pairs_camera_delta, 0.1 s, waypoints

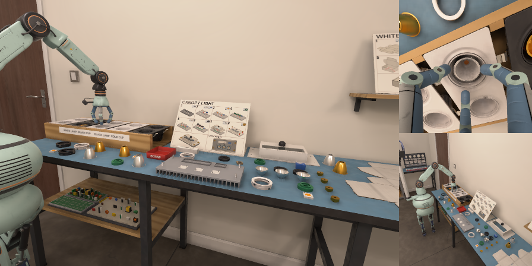R -578 -69 1234, -4 98 22, -33 -22 92, 57, tips 0 -37 147, 32 18 147, -32 18 147. Base. Camera 1150, 3 -97 -22

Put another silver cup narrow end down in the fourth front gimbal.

position x=+9 y=+11 z=-45 rotation rx=+0.3 ry=-4.7 rz=-1.1 grip=+4 thumb thumb_x=+0 thumb_y=-2 thumb_z=+0 index index_x=+2 index_y=+1 index_z=+0 middle middle_x=-2 middle_y=+1 middle_z=+0 | base forward=+0 left=+0 turn_left=+0.0
